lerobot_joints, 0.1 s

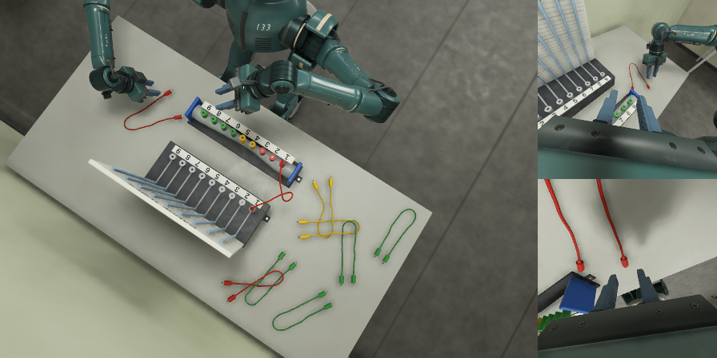R joints 119 37 -121 83 -43 94 60, 444 -195 80, -41 17 -90, -39 -92 0, 34. L joints 134 57 -89 112 -58 63 9, 408 111 327, 44 -65 -62, -82 -57 1, 34. Torso joints 195. Base. Camera 615 403 1187, -11 -7 -99, -54 84 0
{"right_j1.pos": 118.7, "right_j2.pos": 36.6, "right_j3.pos": -120.9, "right_j4.pos": 82.8, "right_j5.pos": -42.8, "right_j6.pos": 94.1, "right_j7.pos": 60.0, "right_grip.pos": 31, "left_j1.pos": 133.9, "left_j2.pos": 57.1, "left_j3.pos": -88.7, "left_j4.pos": 111.7, "left_j5.pos": -58.3, "left_j6.pos": 63.4, "left_j7.pos": 8.9, "left_grip.pos": 31, "t1.pos": 195.1, "forward.pos": 0.0, "left.pos": 0.0, "turn_left.pos": 0.0}

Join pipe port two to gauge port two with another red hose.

{"right_j1.pos": 116.6, "right_j2.pos": 37.3, "right_j3.pos": -121.3, "right_j4.pos": 83.7, "right_j5.pos": -42.7, "right_j6.pos": 92.0, "right_j7.pos": 60.9, "right_grip.pos": 31, "left_j1.pos": 133.9, "left_j2.pos": 57.2, "left_j3.pos": -88.6, "left_j4.pos": 111.8, "left_j5.pos": -58.3, "left_j6.pos": 63.4, "left_j7.pos": 8.9, "left_grip.pos": 31, "t1.pos": 195.1, "forward.pos": 0.0, "left.pos": 0.0, "turn_left.pos": 0.0}
